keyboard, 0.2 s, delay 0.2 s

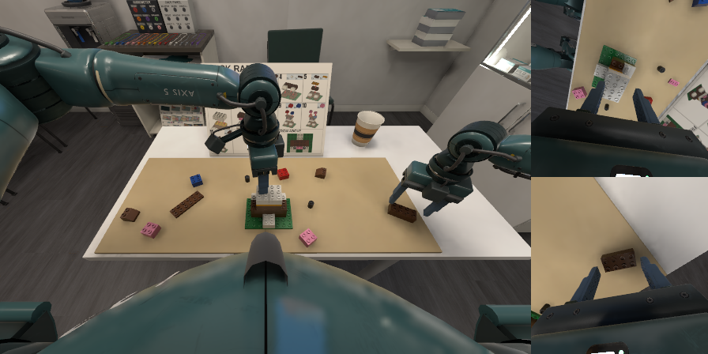R 381 426 274, 0 100 0, 88 0 -47, 72. L -10 341 289, 0 100 0, -17 0 99, 51. Base. Head 0 49. Camera 1214, 0 75 66, 100 0 0

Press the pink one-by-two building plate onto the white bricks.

L> a5 f15 w34 q14 x27
